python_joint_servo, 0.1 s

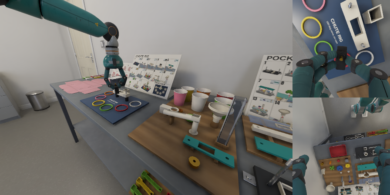R joints 99 104 -54 124 125 -107 -39, 285 -332 370, 0 0 -100, 0 100 0, 126, tips 0 -75 146, 12 74 147, -12 74 147. L joints 57 96 -61 91 -81 76 -9, 400 528 118, -2 0 -100, 94 -33 -2, 14, tips 0 16 145, 12 -15 146, -12 -16 146. Torso joints 480. Base. Head 46 24. Camera 172 66 269, 64 66 -41, 72 -70 0
right.servo_j([1.729, 1.808, -0.947, 2.171, 2.174, -1.860, -0.677])
right.gripper.move(0.126)
right.move_thumb(0.000, -0.075, 0.146)
right.move_index(0.012, 0.074, 0.147)
right.move_middle(-0.012, 0.074, 0.147)
left.servo_j([0.995, 1.674, -1.063, 1.589, -1.405, 1.331, -0.164])
left.gripper.move(0.014)
left.move_thumb(0.000, 0.016, 0.145)
left.move_index(0.012, -0.015, 0.146)
left.move_middle(-0.012, -0.016, 0.146)
torso.move(0.480)
base.move(0.000, 0.000, 0.000)
head.move(0.800, 0.419)

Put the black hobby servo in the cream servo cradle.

right.servo_j([1.727, 1.808, -0.949, 2.171, 2.173, -1.858, -0.678])
left.servo_j([1.051, 1.586, -1.074, 1.382, -1.416, 1.387, -0.037])
left.gripper.move(0.000)
left.move_thumb(0.000, -0.009, 0.132)
left.move_index(0.012, 0.005, 0.137)
left.move_middle(-0.012, 0.003, 0.138)
